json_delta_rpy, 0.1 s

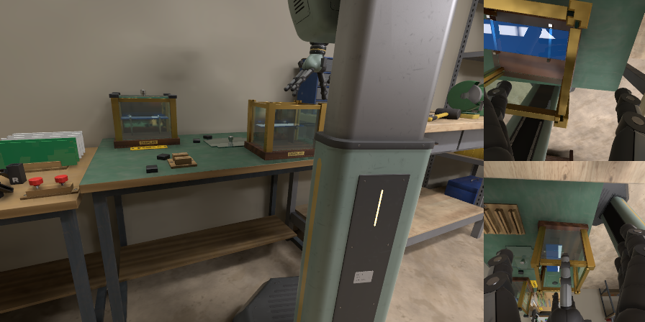R 416 -224 1074, -10 29 -95, -93 -38 -1, 126, tips 0 -75 145, 23 74 147, 0 74 147, -23 74 147. L 361 -54 1013, 0 8 -100, 27 -96 -7, 126, tips 0 74 145, 23 -100 131, 0 -74 147, -23 -102 130. Base. Camera -588 359 1027, 95 -15 -29, -14 -99 3

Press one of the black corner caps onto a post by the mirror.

{"right": {"position": {"x": -0.1, "y": -0.4, "z": -0.1}}, "left": {"position": {"x": 5.4, "y": 8.5, "z": 5.3}, "rotation": {"roll": -0.1, "pitch": -0.3, "yaw": 4.3}, "grip": 0.93, "thumb": {"thumb_x": 0.0, "thumb_y": -3.6, "thumb_z": 0.1}, "middle": {"middle_x": 0.0, "middle_y": 3.2, "middle_z": 0.0}}}
